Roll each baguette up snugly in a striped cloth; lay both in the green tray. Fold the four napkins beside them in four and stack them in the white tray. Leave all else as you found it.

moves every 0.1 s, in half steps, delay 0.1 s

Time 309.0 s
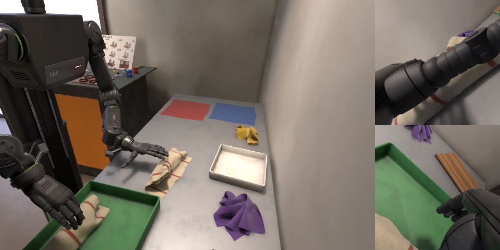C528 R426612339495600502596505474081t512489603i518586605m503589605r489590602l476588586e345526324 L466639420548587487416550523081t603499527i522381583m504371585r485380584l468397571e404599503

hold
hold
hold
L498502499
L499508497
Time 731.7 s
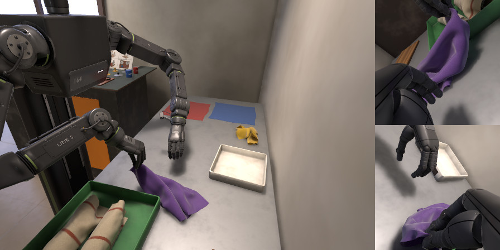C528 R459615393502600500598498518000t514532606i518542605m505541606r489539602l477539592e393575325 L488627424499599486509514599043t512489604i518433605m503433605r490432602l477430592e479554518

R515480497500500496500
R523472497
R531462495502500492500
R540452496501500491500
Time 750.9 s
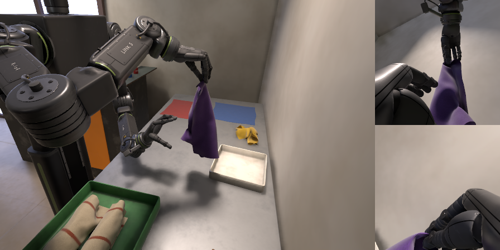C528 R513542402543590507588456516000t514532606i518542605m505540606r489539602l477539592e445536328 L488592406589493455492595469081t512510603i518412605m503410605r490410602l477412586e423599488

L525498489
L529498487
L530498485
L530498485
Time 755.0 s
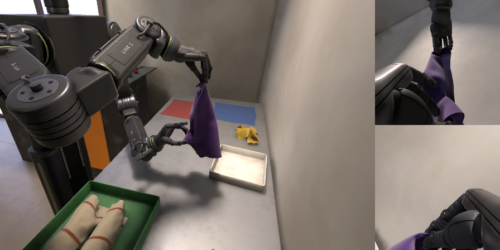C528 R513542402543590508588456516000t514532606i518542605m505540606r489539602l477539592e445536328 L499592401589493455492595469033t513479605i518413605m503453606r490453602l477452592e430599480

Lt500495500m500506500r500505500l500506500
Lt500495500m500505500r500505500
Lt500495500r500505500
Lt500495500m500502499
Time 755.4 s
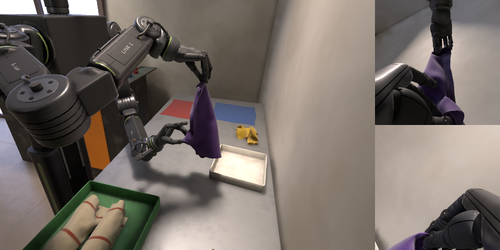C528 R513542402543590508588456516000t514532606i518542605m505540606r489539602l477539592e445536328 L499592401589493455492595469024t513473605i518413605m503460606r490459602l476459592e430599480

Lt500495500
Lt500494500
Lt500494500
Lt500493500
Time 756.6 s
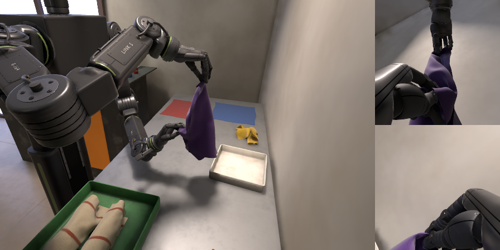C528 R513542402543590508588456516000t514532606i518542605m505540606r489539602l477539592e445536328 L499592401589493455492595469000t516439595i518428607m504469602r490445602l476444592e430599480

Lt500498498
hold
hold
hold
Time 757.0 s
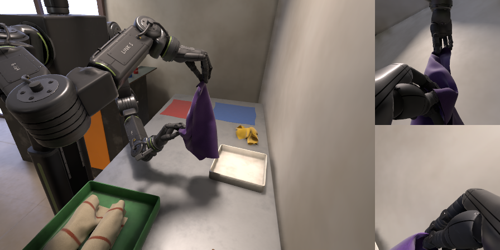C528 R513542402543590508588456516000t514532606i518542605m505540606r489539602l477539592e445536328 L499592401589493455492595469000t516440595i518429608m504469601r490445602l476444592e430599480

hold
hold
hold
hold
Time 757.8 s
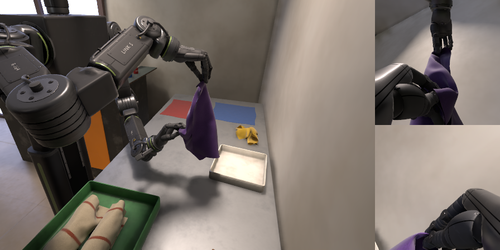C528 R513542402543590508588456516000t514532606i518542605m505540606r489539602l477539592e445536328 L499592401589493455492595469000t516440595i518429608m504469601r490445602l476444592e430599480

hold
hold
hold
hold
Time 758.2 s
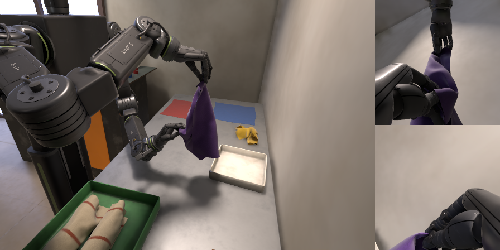C528 R513542402543590508588456516000t514532606i518542605m505540606r489539602l477539592e445536328 L499592401589493455492595469000t516440595i518429608m504469601r490445602l476444592e430599480

hold
hold
hold
hold
hold
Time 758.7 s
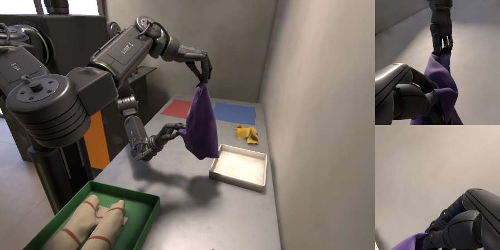C528 R513542402543590508588456516000t514532606i518542605m505540606r489539602l477539592e445536328 L499592401589493455492595469000t516440595i518429608m504469601r490445602l476444592e430599480

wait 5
R497502501e498494496 L499498506502500501500
R497504501e497488494 L497496512504502505500
R494508499e493484489 L498494522508502510500
R492510498e491490488 L497492533513504513500
R490516494e488498488 L497490545518504517500e483498569
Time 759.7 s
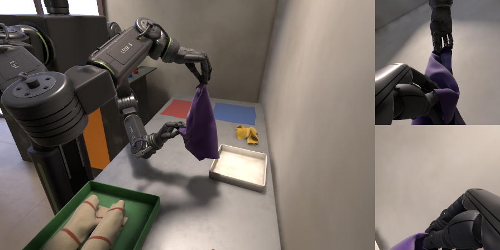C528 R513543402543590508588456516000t514532606i518542605m505540606r489539602l477539592e444535328 L499592403589498454488595473000t516440595i518429608m504469601r490445602l476444592e429599483

R489522491e486508489 L495488553523506520500e476496581
R489526491e484512488 L495486560525506524500e466492585
R487528490 L495484564527508525500e457488581
R487528490 L496482565529508526500e454484575
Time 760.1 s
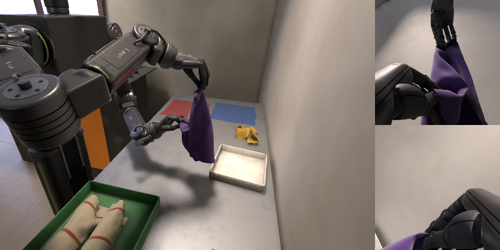C528 R511547400543590508588456516000t514532606i518542605m505540606r489539602l477539592e442535325 L499591411586515452475596486000t516440595i518429608m504469601r490445602l476444592e425599495

R486528489 L497482563529508526500e450484566
R486532489 L502480559529510526500e449484551
R484532488499500502500 L506476557528510523500e455486541
R483534490 L511470555529512522500
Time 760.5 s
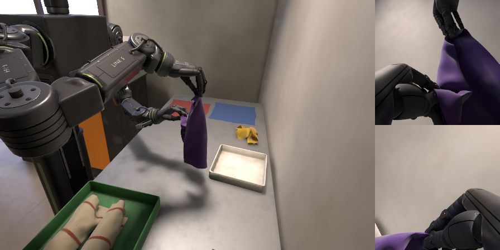C528 R509552398543590507588456516000t514532606i518542605m505540606r489539602l477539592e439538323 L499589422580537452459591504000t516440595i518429608m504469601r490445602l476444592e416596507

R481534489501500503500 L515466553527514521500
R481536489501500503500 L520464549527516521500
R480538491500500504500 L522466545529516522500
R480538491 L523470544531514523500
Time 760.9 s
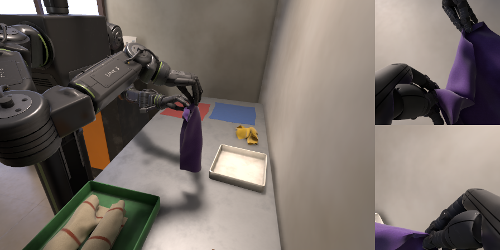C528 R506558396542590508589457516000t514532606i518542605m505540606r489539602l477539592e435541321 L502584430570554453450584521000t516440595i518429608m504469601r490445602l476444592e419592517

R480538491 L521472543531512525500
R480536491499500502500 L519472539529510529500
R480536491 L517472533528508531500
R482534492 L515474530527504530500
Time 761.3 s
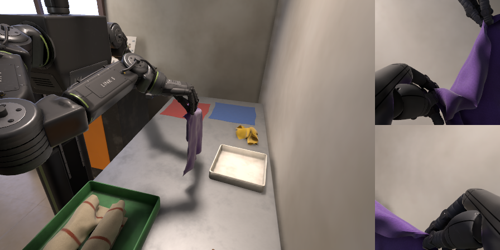C528 R504565394541591507590459516000t514532606i518542605m505540606r489539602l477539592e432544320 L506580437558571460441571539000t516440595i518429608m504469601r490445602l476444592e438578533

R483532493 L514476524524502530500
R486528492 L511480520520502526500
R487524495 L510484515516502524500
R489516496 L506488510511500516500
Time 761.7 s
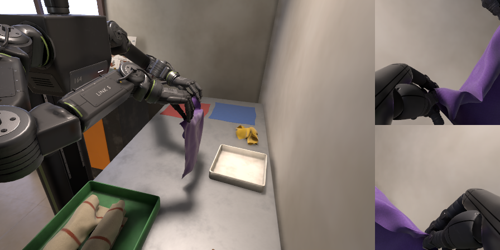C528 R501570393540591507590459516000t514532606i518542605m505540606r489539602l477539592e428547319 L508577442545584469431554548000t516440595i518429608m504469601r490445602l476444592e450566538

R492512498 L503490506509500512500
hold
R497502498
hold
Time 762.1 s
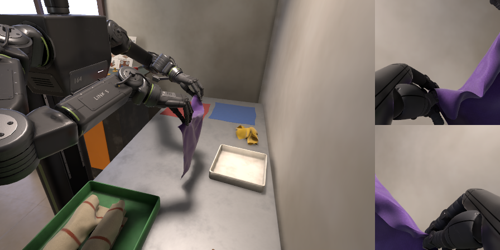C528 R500572393540591507590459516000t514532606i518542605m505540606r489539602l477539592e427548318 L509575443539588473428547551000t516440595i518429608m504469601r490445602l476444592e455562538

L497498501
hold
hold
hold
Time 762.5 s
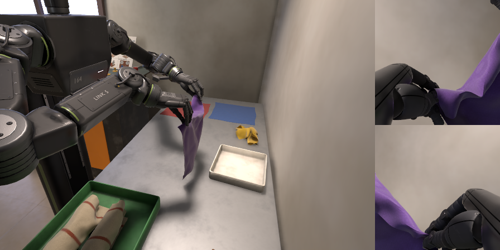C528 R500572393540591507590459516000t514532606i518542605m505540606r489539602l477539592e427548318 L509575443538588473428547551000t516440595i518429608m504469601r490445602l476444592e455562538

hold
R498498499 L497498498
hold
hold
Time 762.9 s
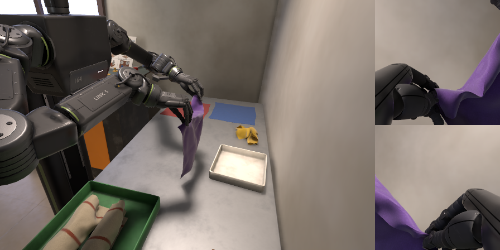C528 R500572393540591507590459516000t514532606i518542605m505540606r489539602l477539592e427548318 L509575443538588473428547551000t516440595i518429608m504469601r490445602l476444592e455562538

hold
hold
hold
hold
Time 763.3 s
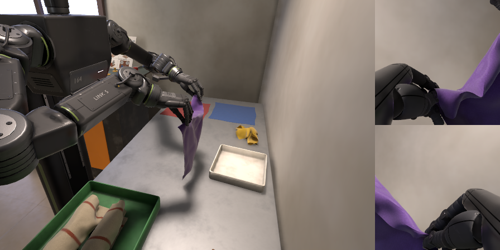C528 R500572392540591507590459516000t514532606i518542605m505540606r489539602l477539592e427548318 L509575443538588473428547551000t516440595i518429608m504469601r490445602l476444592e455562538

hold
hold
hold
hold
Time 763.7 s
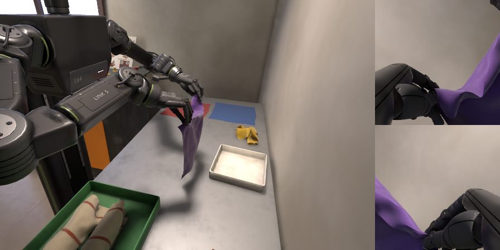C528 R500572392540591507590459516000t514532606i518542605m505540606r489539602l477539592e427548318 L509575443538588473428547551000t516440595i518429608m504469601r490445602l476444592e455562538

hold
hold
hold
hold
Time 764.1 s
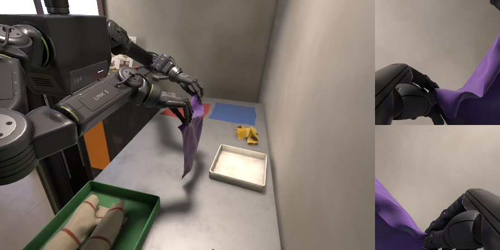C528 R500572392540591507590459516000t514532606i518542605m505540606r489539602l477539592e427548318 L509575443538588473428547551000t516440595i518429608m504469601r490445602l476444592e455562538

hold
hold
hold
hold
hold
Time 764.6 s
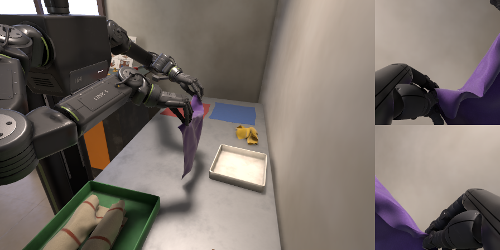C528 R500572392540591507590459516000t514532606i518542605m505540606r489539602l477539592e427548318 L509575443538588473428547551000t516440595i518429608m504469601r490445602l476444592e455562538

hold
R498500499 L502504501
R503502499500502500500 L508508502502500501500
R508504498500504500500 L516518505502498504500
R510506499500504500500 L524526507504496505500
R512512500500506500500e510502506 L527536509503496506500
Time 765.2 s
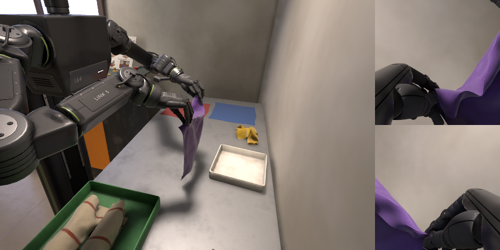C528 R501572392540591507590459515000t514532606i518542605m505540606r489539602l477539592e427548318 L510577443538589474427546551000t516440595i518429608m504469601r490445602l476444592e455562538

R506518501499506502500 L526542511505496508500
R498526503500506504500 L516546512507496509500
R487534506500506504500 L504548514507496509500
R473544510500506507500 L485550514507496509500
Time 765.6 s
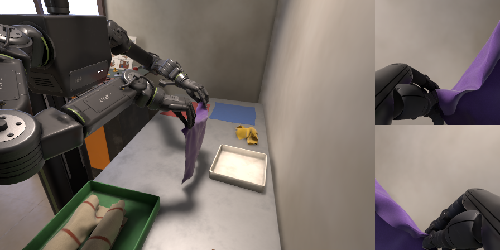C528 R503575392539592505591460513000t514532606i518542605m505540606r489539602l477539592e428549320 L514583445535591477424541550000t516440595i518429608m504469601r490445602l476444592e455563537

R461550512499506509500 L471548513506496510500
R452556514498504511500 L460548513506496510500
R447558515498504511500 L453548512506496510500
R446558517498504511500 L451548513507496509500
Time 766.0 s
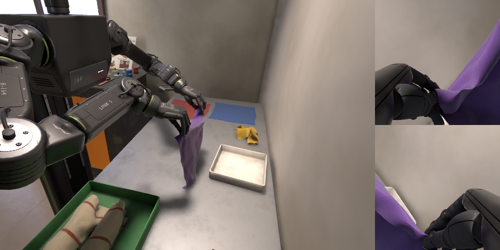C528 R497584394535594504593465510000t514532606i518542605m505541606r489539602l477539592e427554321 L511592447530594481421535550000t516440595i518429608m504469601r490445602l476444592e452565538

R444560516500504512500 L451546513507498509500e481502509
R444560516500504512500e488528509 L451546513507498509500
R445560514498504511500 L451548513506498510500
R447558515498504511500 L451548513507498511500
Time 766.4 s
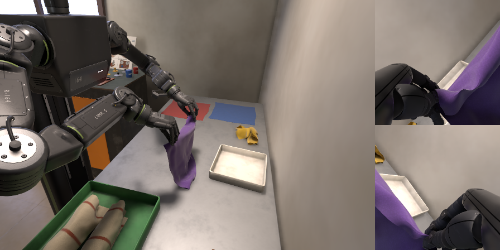C528 R488594397529596503595471508000t514532606i518542605m505541606r489539602l477539592e425559323 L503600450525596485418530549000t516440595i518429608m504469601r490445602l476444592e448565540

R444558516497504512500 L449546512507496511500
R444556516499504513500 L449544512507496511500
R441556517499504513500 L449544512506496510500
R441556517500504512500 L446544512507498511500
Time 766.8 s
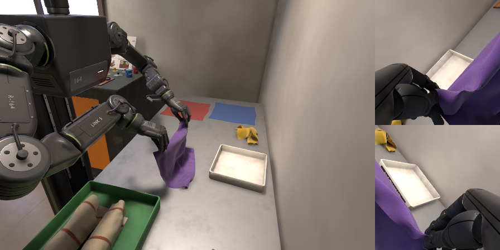C528 R479604399523597501597477506000t514532606i519542605m505541606r489539602l477539592e422565325 L495608452520597489416523549000t516440595i518429608m504469601r490445602l476444592e444567541

R439554517500502512500 L445542514507498511500
R440552518500502512500e447552522 L444540513506498513500
R439552517500504512500e422568530 L444540513506496513500
R437552516500504512500e411570536 L442540515506496513500
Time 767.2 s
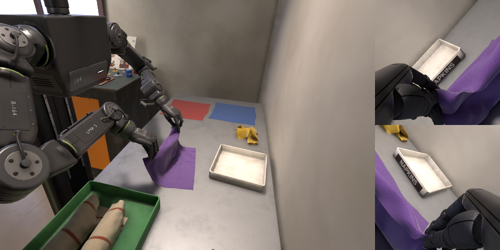C528 R470613402516599501599484504000t514532606i519542605m505541606r489539602l477539592e417571328 L486616454513599493414515548000t516440595i518429608m504469601r490445602l476444592e440568542

R438552515498504511500e418556533 L442538515507496511500
R438550515498504511500e433542528 L444538513507496511500
R442548515498504511500e446530524 L446536512507496511500
R450542514499502509500e458522520 L453532512507498511500
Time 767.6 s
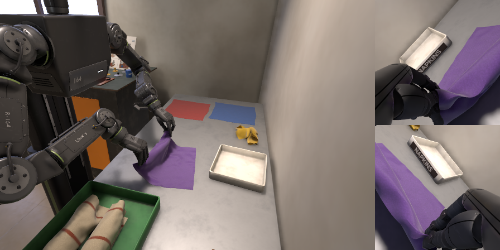C528 R459622405509600500600491502000t514532606i519542606m505541606r489539602l477539592e404581333 L476622457507600496412508547000t516440595i518429608m504469601r490445602l476444592e436569542

R458536512500502507500e461518519 L462526510506498510500
R466526510500502507500e465516516 L471520506
R475518506e469514514 L479514504
R485510503 L486508504501500503500
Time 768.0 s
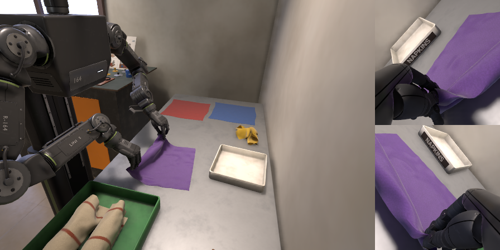C528 R452628407505600500600495500000t514532606i519542606m505541606r489539602l477539592e397585336 L470627458501600500411501546000t516440595i518429608m504469601r490445602l476444592e433569542

hold
hold
Lt499498499
hold
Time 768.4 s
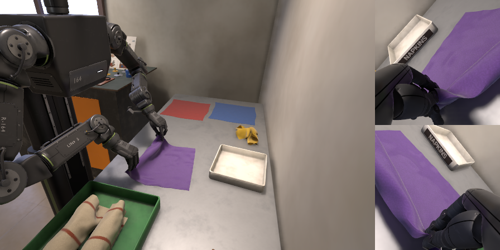C528 R450630407503600500600497500000t514532606i519542606m505541606r489539602l477539592e394586338 L468628459500600500411500546000t516440595i518429608m504469601r490445602l476444592e432569543

hold
R500500500499500502500 L498500499502500501500
R500502500500500504500e494504506 L498502499
R501506498499500509500e495506509 L498504499504500505500
R503510499501500514500e494510515 L500508500505502508500
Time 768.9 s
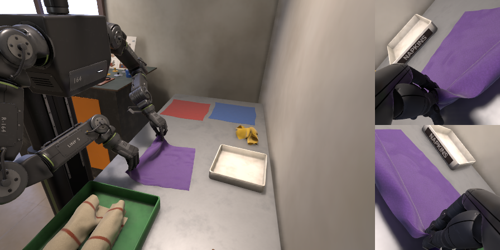C528 R450630407502600500600498500000t514532606i519542606m505541606r489539602l477539592e394586338 L468629459499600501411499546000t516440595i518429608m504469601r490445602l476444592e432570542

R502514501500500519500e470524536 L500512500506502513500
R505514503500500523500e427544580 L500514500508502514500
R507516504501500526500e382558644 L501514498509502517500
R504518500500500528500e362554711 L498516499509504517500
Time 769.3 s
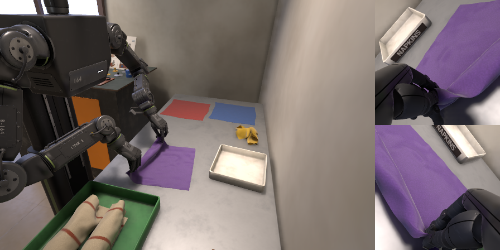C528 R451632408490600500600510500000t514532606i519542606m505541606r489539602l477539592e390590344 L468631459492600504412491546000t516440595i518429608m504469601r490445602l476444592e434571541

R503518495499500525500e379534737 L498514499508504514500
R494522490497502521500e414508728 L498512499506502513500
R492520490497502517500e452492676 L500508500504502509500
R492514493497500512500e477486621 L501504498503502506500
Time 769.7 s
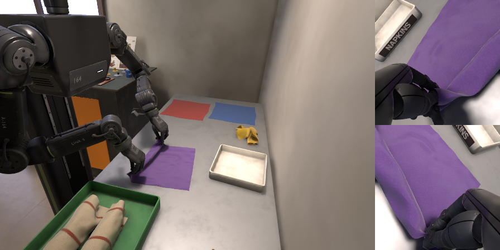C528 R452635408477597501597523501000t514532606i519542606m505541607r489539602l477539592e370597378 L468633459484598509414481547000t516440595i518429608m504469601r490445602l476444592e437572539

Re492488569 L499502497
R497502498498500503500
hold
R498500499
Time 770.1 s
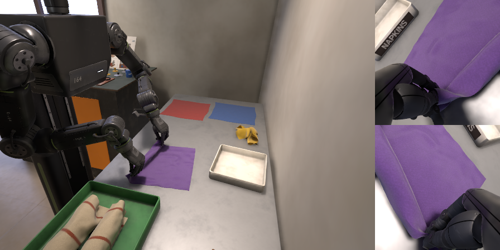C528 R451636407472596500596528500000t514532606i519542606m505541607r489539602l477539592e368595394 L468634459482598510415479548000t516440595i518429608m504469601r490445602l476444592e438573538

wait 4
R501500498
hold
hold
R499498497
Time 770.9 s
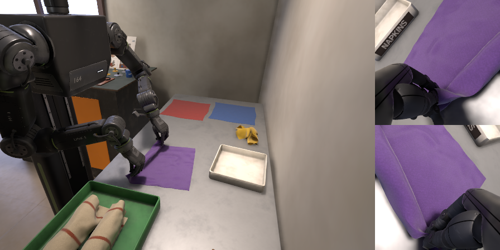C528 R451636407472596500596528500000t514532606i519542606m505541607r489539602l477539592e368595394 L468634459482598510415479548000t516440595i518429608m504469601r490445602l476444592e438573538

hold
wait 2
Rt501527489i498487494m499493496r500503500l499503500 Lt499502501m500498501r500499500l500499500
Rt500507497i499504500m498508499r499510501l497512502 Lt497522508i500502499m499485504r500493500l500493500
Rt499483499i501521501m499522500r499527501l498525502 Lt497541510i500501498m500468505r500489500l500487500
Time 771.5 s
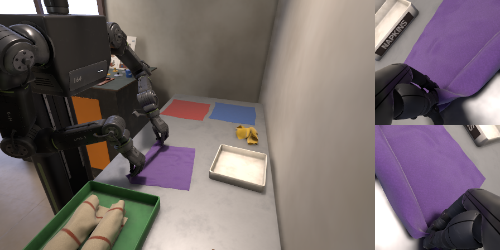C528 R451636407472596500596528500000t513533606i516544606m504542606r489540602l476541592e368595394 L468634459482598510415479548000t516441596i518429608m504468602r490445602l476443592e438573538

Rt500475499i502526500m500524500r500525500l500527500 Lt497547507m499467503r500489500l500486500
Rt500474499i501522499m501517499r501516499 Li500498498r500490500l501491499
Rt500486499m500511499r501510499l502507498 Lt499517499m500488499l501496499
Rt500495499i500503499l502505499
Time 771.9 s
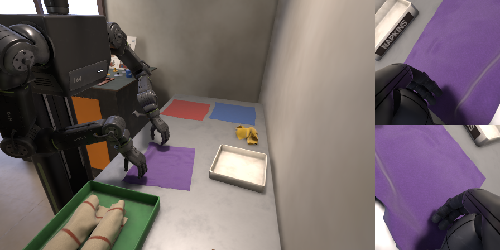C528 R451636407472596500596528500045t513510605i518569606m504566606r489566603l475569593e368595394 L468634459482598510415479548043t513488605i518430605m503434606r490431603l477428592e438573538

Lt500503500l500499500
Rl501502499
Rl500501499
Rl500500499
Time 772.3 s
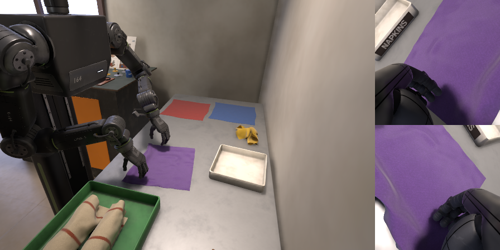C528 R451636407472596500596528500050t513508604i518571605m503571605r489571602l477572592e368595394 L468634459482598510415479548050t512492604i518429605m503429605r490429602l477427592e438573538

hold
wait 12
R498496499499500497500 L498498503
R498492496 L496498507
R494484494500502496500e490500489 L494498515498500496500
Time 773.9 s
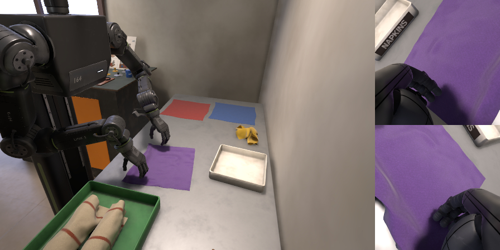C528 R451636407473596500596527500051t513508604i518571605m503571605r489571602l477573591e368595394 L468634459482598510415479548050t512492604i518429605m503429605r490429602l477427592e438572538

R493478491500504493500e486498485 L492498521
R494470490500504488500 L491496527497498494500
R495466488499504486500 L491492527496498491500
R497464485500506484500 L496486526495496488500
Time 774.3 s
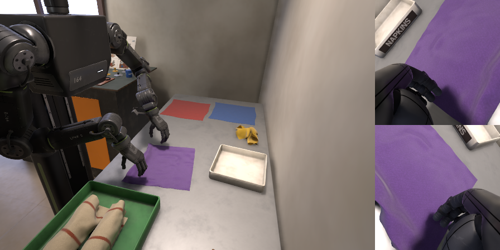C528 R451632406477597500597523498051t513508604i518571605m503571605r489571602l477573591e366595392 L467633463484598508414482547050t512492604i518429605m503429605r490429602l477427592e437569542

R500464484500506481500 L501480522494496487500
R505468480500508481500 L509472512494494487500
R509472480498508480500 L514468504494492487500
R515476479498508480500 L519464495492490486500
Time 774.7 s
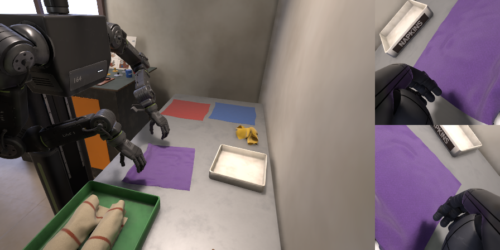C528 R452626403488599500599512494051t513508604i518571605m503571605r489571602l477573591e362593391 L468630466491600505411490545050t512492604i518429605m503429605r490429602l477427592e435564546

R516480481500508481500 L521464492493490484500
R515484483500508484500e492498486 L519468491494492487500
R511488486499506486500e494500478 L517472491494492490500
R509492489499504490500e497502473 L513480494497494494500
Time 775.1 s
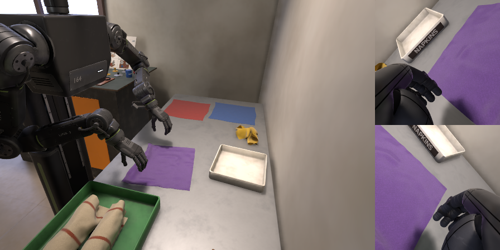C528 R455623400498600500599502490051t513508604i518571605m503571605r489571602l477573591e360593390 L472624465499600500409499541050t512492604i518429605m503429605r490429602l477427592e434563547

R505494491500504493500e501504475 L509486493499496495500
R503496495500502496500
hold
hold
